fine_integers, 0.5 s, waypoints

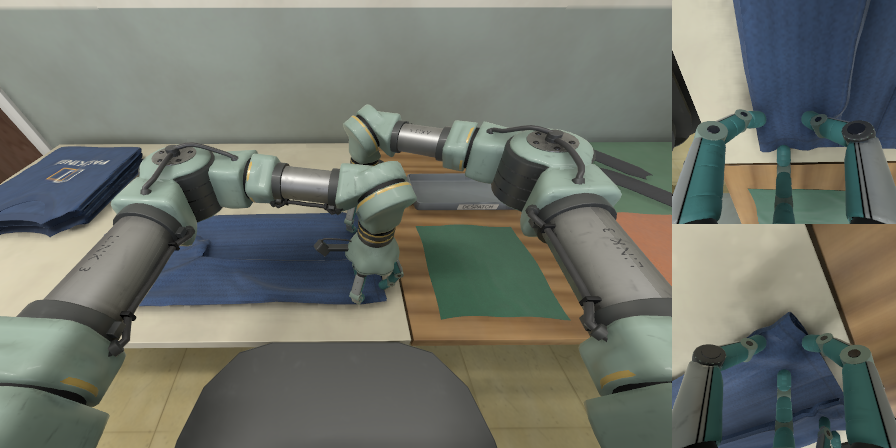R 584 -60 822, 0 0 -100, -87 -50 0, 48, tips 0 -32 147, 28 16 146, -28 16 147. L 396 -65 821, 0 0 -100, 87 49 0, 47, tips 0 31 147, 27 -16 146, -27 -16 147. Base. Head 0 45. Camera 108 -1 1286, 70 0 -71, 0 -100 0
58355,-5983,82184,-27170,15752,39,4782,0,-3160,14656,2768,1613,14647,-2767,1624,14655,39627,-6526,82120,15832,27099,30,4717,0,3147,14669,2732,-1613,14619,-2716,-1608,14676,0,0,0,-4,7837

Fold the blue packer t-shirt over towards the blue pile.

58386,-6041,81678,-27154,15754,-14,4694,0,-3208,14658,2694,1592,14637,-2785,1622,14650,39628,-6530,81818,15865,27091,11,4712,0,3134,14658,2741,-1630,14615,-2807,-1508,14671,3,-67,-3,-33,7843
